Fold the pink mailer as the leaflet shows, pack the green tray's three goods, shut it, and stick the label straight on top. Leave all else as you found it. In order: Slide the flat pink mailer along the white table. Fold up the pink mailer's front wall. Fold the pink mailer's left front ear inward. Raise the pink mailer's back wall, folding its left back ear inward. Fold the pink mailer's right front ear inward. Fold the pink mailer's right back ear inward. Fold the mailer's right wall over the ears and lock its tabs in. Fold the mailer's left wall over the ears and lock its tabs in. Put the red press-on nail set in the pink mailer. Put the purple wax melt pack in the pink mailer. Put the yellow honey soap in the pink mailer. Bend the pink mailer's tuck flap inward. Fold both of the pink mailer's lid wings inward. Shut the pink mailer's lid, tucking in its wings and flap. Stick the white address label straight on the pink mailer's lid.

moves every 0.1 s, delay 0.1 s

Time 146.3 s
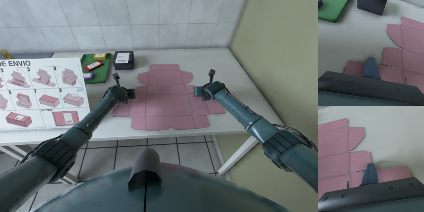C549 R552644399496570572600500505000e580594289 L454646393497570572600499505000e431597284 E496549

hold
R501506500
hold
hold
R500501488500500500500 L500501487500500500500
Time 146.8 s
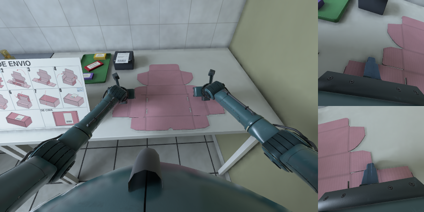C549 R551644398496570571600500506000e580594289 L453646392496570571600500506000e430597284 E496549

R500501474 L499502473
R500501467 L498502466
R500501468 L498502466
R500501469 L499502467499499500500
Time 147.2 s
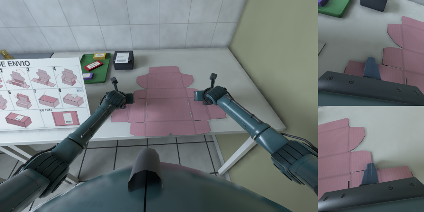C549 R551644387496570571600500506000e587598279 L453646381496570571600500505000e423604272 E496549

R499497470500499499540 L500500470499500500500
R497478480501494497540 L504483483499506501500
R493459489504488494540 L511466497499513501500
R487464477507478488540 L521471499498524502500
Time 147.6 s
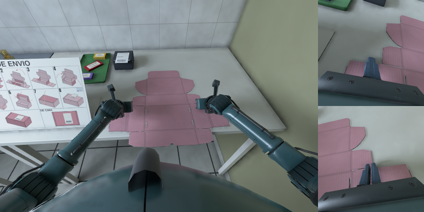C549 R550637376493569572599497512015e596597272 L454641371500571571600501499000e417605267 E496549

R481479458510469483540e538479479 L530488492497533503500
R479487448511464480540 L534497487497537503500
R478488448511463480540 L535500486497538503500
R477491448511464481536 L535501486497539503500
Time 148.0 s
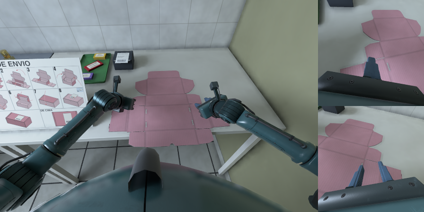C549 R542628358476561575579467552051e612586263 L467636367530575560588504452000e409598273 E496549

R478495447510465482500 L534500486497539503500
R478501446509468483500 L534500485496538503500
R477507446509471484500 L535500485496538503500
R477511448508474486500 L535500486497538503500
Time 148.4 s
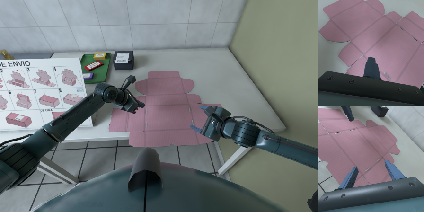C549 R533627334456559568534441573082e620578257 L482637361553579530546502411000e413591283 E496549

R478516452507478488500 L532500487497536503500
R475523467505482491500 L519500491498523502500
R473526484504487493500 L506500496
R482517494502493496500
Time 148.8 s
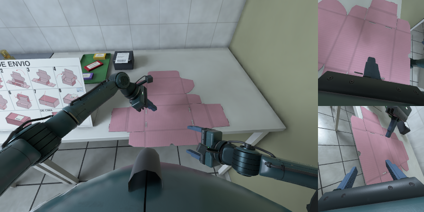C549 R522635316447561559500430572082e617583255 L492637356558582503506499400000e422587290 E496549

hold
hold
hold
hold
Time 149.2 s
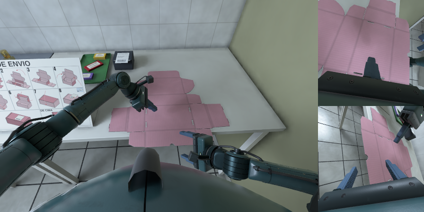C549 R519638316446561557496430571082e616584256 L492637356558582503506500400000e422587290 E496549

hold
hold
R503508509 L511513504
R504516518501501499500 L520525507
R498518519 L516526504501501501500
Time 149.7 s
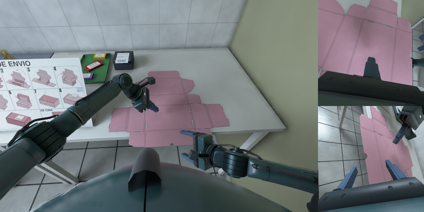C549 R520641320446561558496429571082e615585257 L497642358558582503506499400000e429587291 E496549

R492514515500500500486 L505521501501501501500
R492506510 L500513500
R497499506500501500473
R500497505
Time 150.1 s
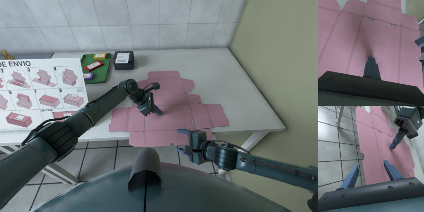C549 R517644325447561559496429570063e612588260 L498647358558582504505501400000e432588292 E496549

R500496505500500500478
R500495506
R500494507500500500481
R499494507
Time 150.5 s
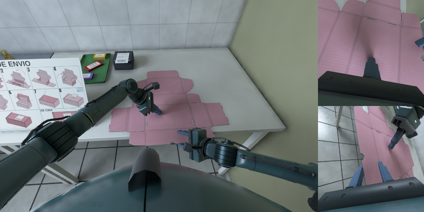C549 R517643326447562558496430571033e612587262 L498646359558582504506501400000e432588292 E496549

R498493508501500501480
R498494509
R499494509501500500481
R499494508
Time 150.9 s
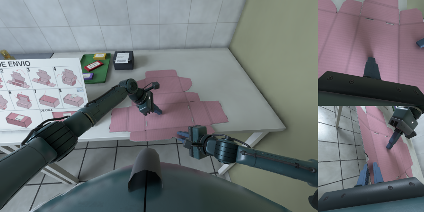C549 R517640328447561559496429570009e612586263 L498646359558582505506502400000e432588292 E496549

R499498506
R500505500
R500505500495500500500
R500504503486501500500
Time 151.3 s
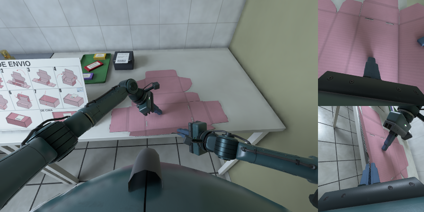C549 R517637330446560559496428569003e612585265 L498646359558581505506502400000e432588292 E496549

R500503506476501499500
R500504507472501499500
R501506507472501499500
R501508506471502499500
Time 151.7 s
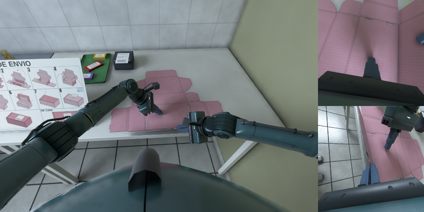C549 R517634334448577536494454589003e611575279 L498646359558581505506502400000e432588292 E496549

R502510506470502498500
R502512505470502498500
R502513504472502498500 L498503496
R503514499481502499500 L491482490
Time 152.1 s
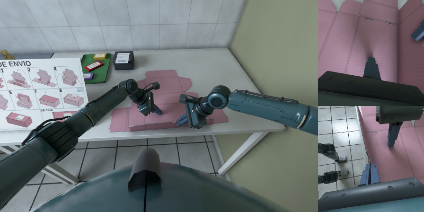C549 R516632338449586505493490599003e603571290 L498646359558582504506501400000e432588292 E496549

R503515495 L483459484
L477450478500497501500
L473459472499492502500
L469476464498486504500e450499475
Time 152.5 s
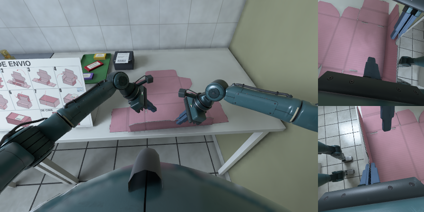C549 R516632339449586503493493600003e603572291 L489629349555583507512501401000e413588286 E496549

Re498501502 L467490458497480505500
L465499455497478505500
L466507458497479505500
L475529473498486504500
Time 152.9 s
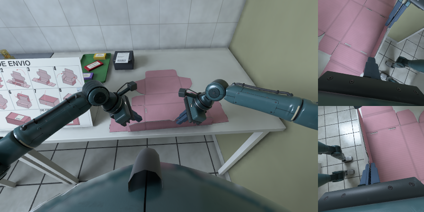C549 R516632339448586503493493600003e603570291 L474627330544587521542500409000e394588271 E496549

L486546491499493502500
L494534498
L499511500
L500501501
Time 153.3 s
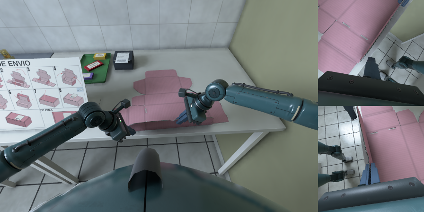C549 R516632339448586503493493600003e603570291 L470640327541588523547500412000e393592265 E496549

hold
hold
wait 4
R502508499494499498500
R500503504494497498500 L501501503
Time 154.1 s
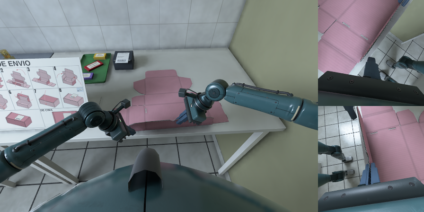C549 R516632339449586501492494600003e602570292 L470640327541588523547500412000e392591265 E496549

R500501504 L502501512500499500500
R500501502499499499500 L503500521499498501500
L502499524499500501500
L501499524499504501500
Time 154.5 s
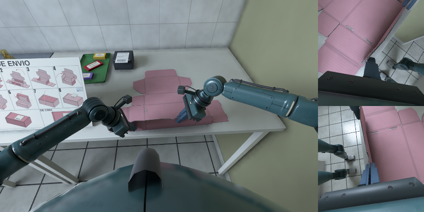C549 R516632340449586498490497599003e600570293 L471640335540589522548500412000e396591270 E496549

L504500523500506502500
L508500522500506502500
L513500519499506502500
L518499516499507502500
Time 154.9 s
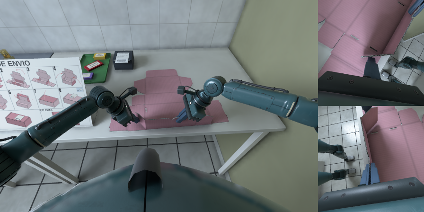C549 R516632340449586498491497600003e601570293 L474639344540590517539500408000e404590278 E496549

L522499511500509502500
L524500506500511503500
L526501501500512503500
L526500495500512502500
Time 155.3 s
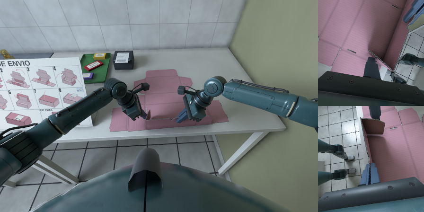C549 R516632340449586498491497600003e601570293 L484639347538592509524500403000e414588286 E496549

L523500488500511502500
L519501484500510502500
L511501488
hold
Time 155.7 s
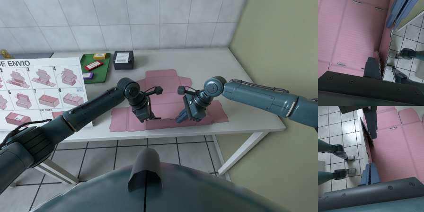C549 R516632340449586497490497599003e600570293 L492639342537593504510501401000e418588288 E496549

hold
hold
hold
L497498502
L482485510
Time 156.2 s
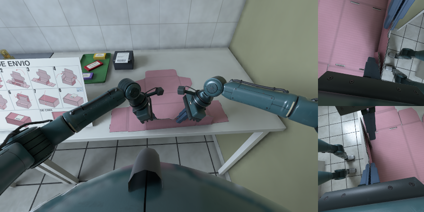C549 R516632340449586497490497599003e600570293 L492639342537593504510500401000e418588288 E496549

R500501498499499499500 L465471519499500500540
R500501490499495499500 L459465518496496498540
R501501479499489499500 L461467510491490497540
R502501470499485499500 L466483492481481494540
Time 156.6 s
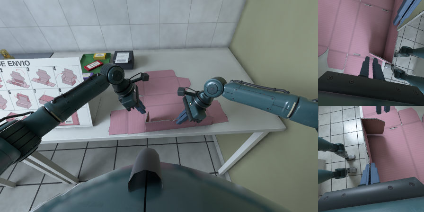C549 R516632335450586493482497598003e602570292 L476625348539592501518493402020e410581289 E496549

R502501466499483499500 L469499477473472491540
R502501462499482499500 L471506470469468491533e475509476
R502501461499481499500 L472507470469467491500e474508472
R503501462499481499500 L472507470469467490500
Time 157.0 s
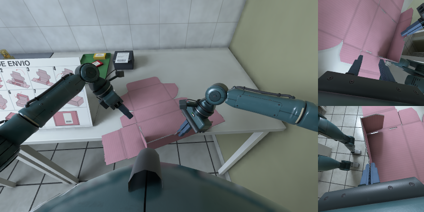C549 R517632319453586481457497590003e605570289 L463626337555582485555451432056e399585279 E496549

R502500464499482499500 L472507469470468490500
R502500469499485499500 L472507469470468490500
R501500476499488499500 L472507470469468490500
R501500486499493499500 L472509470469468490500
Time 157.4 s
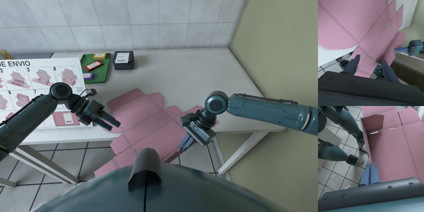C549 R518632305460586470437497578003e606571287 L450629323575564484564424495062e387588261 E496549

L475513472471470490500
L484530479479478493500
R500501500 L495542488489488496500e503510486
L501530495495495498500e505508496
